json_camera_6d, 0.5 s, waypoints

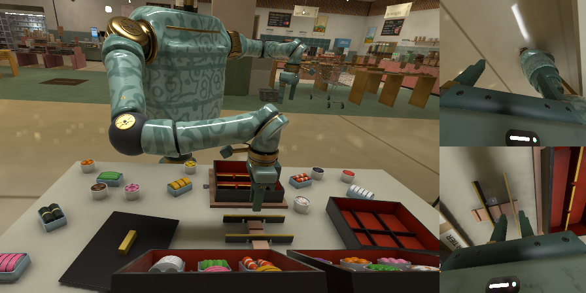R 91 141 600, -6 90 42, -6 -43 90, 26. L 304 -217 1081, -7 90 42, -62 29 -73, 110. Base. Camera 447, 7 -91 -42
{"right": {"position": [0.091, 0.141, 0.600], "rotation": [-0.996, -0.025, -0.080, -0.062, -0.428, 0.902], "gripper": 0.026}, "left": {"position": [0.304, -0.217, 1.081], "rotation": [0.782, 0.315, -0.538, -0.620, 0.292, -0.729], "gripper": 0.110}, "base": [0.000, 0.000, 0.000]}

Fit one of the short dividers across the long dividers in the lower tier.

{"right": {"position": [0.089, 0.176, 0.616], "rotation": [-0.996, -0.025, -0.080, -0.062, -0.428, 0.902], "gripper": 0.026}, "left": {"position": [0.304, -0.217, 1.081], "rotation": [0.781, 0.315, -0.538, -0.620, 0.292, -0.729], "gripper": 0.110}, "base": [0.000, 0.000, 0.000]}
